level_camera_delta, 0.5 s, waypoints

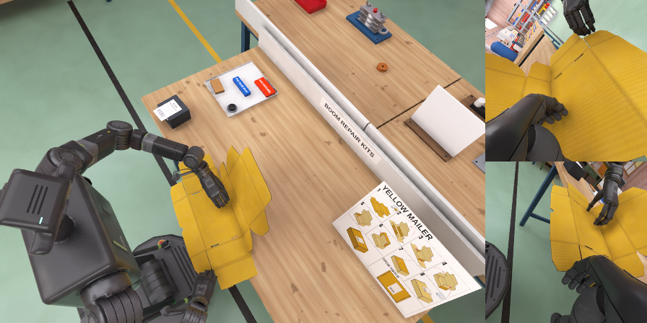R -131 1269 117, 8 100 5, 7 -5 100, 46, tips 15 16 124, 21 77 125, 4 77 125, -12 78 122, -27 80 109. L -102 1240 477, 16 99 3, -52 6 85, 77, tips 14 -1 125, 21 -94 126, 4 -93 125, -13 -94 122, -28 -95 107. Base. Camera 2060, 1 89 46, 100 -1 0

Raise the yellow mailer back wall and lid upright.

R534500502500491500501t500500499i500500500m500501500r500500500l500500500 L498504501498500500504t502504499i501500500m500500500r500500500l500500500 B500500500
